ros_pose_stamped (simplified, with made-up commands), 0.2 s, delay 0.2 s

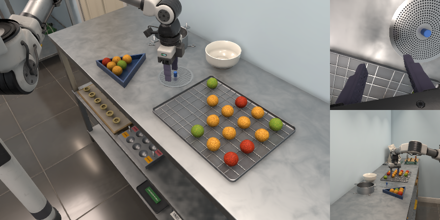R 682 -120 926, 1 1 -100, 93 38 1, 57. Base. Camera 116 -661 1495, 50 52 -69, 68 -73 -6
pose: {position: {x: 0.6816, y: -0.1201, z: 0.9259}, orientation: {x: 0.557, y: 0.831, z: 0.005, w: 0.000}}
gripper: {position: 0.0568}
base: {forward: 0.0000, left: 0.0000, turn_left: 0.000}

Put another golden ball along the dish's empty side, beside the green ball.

pose: {position: {x: 0.6978, y: -0.2183, z: 0.9250}, orientation: {x: 0.557, y: 0.830, z: 0.004, w: 0.003}}
base: {forward: -0.0002, left: 0.0002, turn_left: 0.000}
